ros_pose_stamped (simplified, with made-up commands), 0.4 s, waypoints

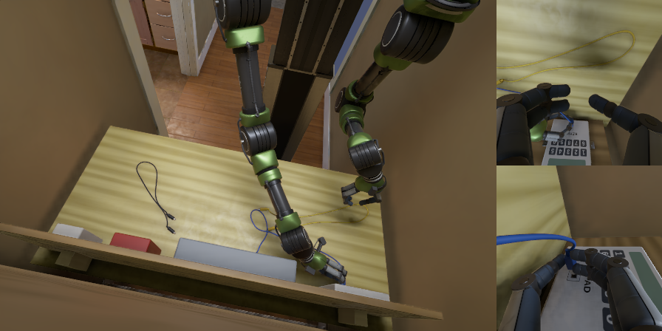R 590 264 74, 30 94 -18, 3 18 98, 7, tips 0 -27 148, 12 -4 139, -12 -3 138. L 344 280 147, 24 0 -97, 0 100 0, 24, tips 0 21 130, 12 -20 131, -12 -20 131. Base. Camera 744 -123 955, -50 0 -87, -17 98 10
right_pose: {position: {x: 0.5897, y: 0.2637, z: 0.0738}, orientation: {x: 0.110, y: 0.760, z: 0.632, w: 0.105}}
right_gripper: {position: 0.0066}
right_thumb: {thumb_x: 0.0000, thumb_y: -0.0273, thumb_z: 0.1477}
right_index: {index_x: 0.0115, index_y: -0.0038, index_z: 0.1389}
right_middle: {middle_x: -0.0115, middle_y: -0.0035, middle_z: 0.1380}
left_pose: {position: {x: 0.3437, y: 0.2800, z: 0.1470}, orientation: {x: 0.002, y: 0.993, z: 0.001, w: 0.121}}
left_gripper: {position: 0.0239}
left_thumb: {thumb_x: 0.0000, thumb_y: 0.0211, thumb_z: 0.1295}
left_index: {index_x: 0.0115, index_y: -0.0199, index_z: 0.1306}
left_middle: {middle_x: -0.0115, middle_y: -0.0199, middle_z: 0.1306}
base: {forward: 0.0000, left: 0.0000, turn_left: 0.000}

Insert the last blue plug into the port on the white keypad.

right_pose: {position: {x: 0.5936, y: 0.2629, z: 0.0739}, orientation: {x: 0.110, y: 0.761, z: 0.631, w: 0.104}}
right_gripper: {position: 0.0008}
right_thumb: {thumb_x: 0.0000, thumb_y: -0.0179, thumb_z: 0.1457}
right_index: {index_x: 0.0115, index_y: -0.0105, index_z: 0.1351}
right_middle: {middle_x: -0.0115, middle_y: -0.0112, middle_z: 0.1331}
left_pose: {position: {x: 0.3437, y: 0.2793, z: 0.1471}, orientation: {x: 0.002, y: 0.993, z: 0.002, w: 0.122}}
left_gripper: {position: 0.0241}
left_thumb: {thumb_x: 0.0000, thumb_y: 0.0213, thumb_z: 0.1296}
left_index: {index_x: 0.0115, index_y: -0.0202, index_z: 0.1308}
left_middle: {middle_x: -0.0115, middle_y: -0.0202, middle_z: 0.1308}
base: {forward: -0.0004, left: 0.0000, turn_left: 0.000}
